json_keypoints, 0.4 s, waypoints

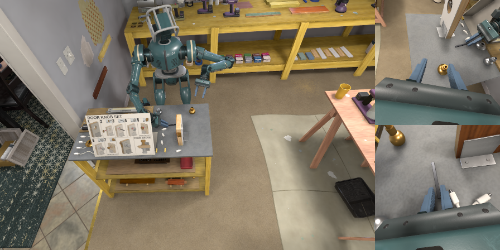R 601 -27 16, -4 71 -70, 100 6 1, 15. L 460 241 158, 69 -33 -64, -43 -90 0, 50. Base. Camera 1610 155 1258, -62 -1 -78, 5 100 -6
{"right": {"points": [605.8, -111.9, 100.2, 583.7, -27.9, 15.5, 618.9, -25.6, 15.9]}, "left": {"points": [377.4, 281.1, 235.2, 445.4, 209.8, 158.2, 475.4, 273.0, 158.0]}, "base": [0.0, 0.0, 0.000]}

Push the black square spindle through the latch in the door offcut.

{"right": {"points": [605.8, -111.9, 100.1, 591.3, -27.4, 15.6, 611.5, -26.1, 15.8]}, "left": {"points": [377.6, 280.9, 235.1, 445.6, 209.6, 158.1, 475.6, 272.8, 157.9]}, "base": [0.1, 0.0, 0.000]}
